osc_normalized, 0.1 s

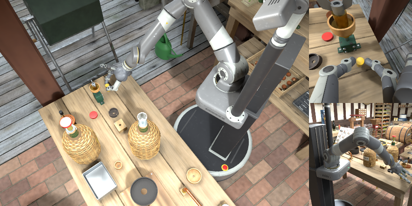R 639 323 55, 45 53 -72, 78 -63 2, 24, tips 0 -25 176, 30 125 157, 0 22 178, -30 125 157. Base. Camera -60 836 1249, 29 -41 -86, -82 -57 0

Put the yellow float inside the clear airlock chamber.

[0.000, 0.000, 0.000, 0.000, 0.000, 0.000, 0.93, 0.000, 0.008, 0.000, 0.000, 0.000, 0.000, 0.000, -0.010, 0.000, 0.000, 0.000, 0.000, 0.000, 0.000, 0.000]
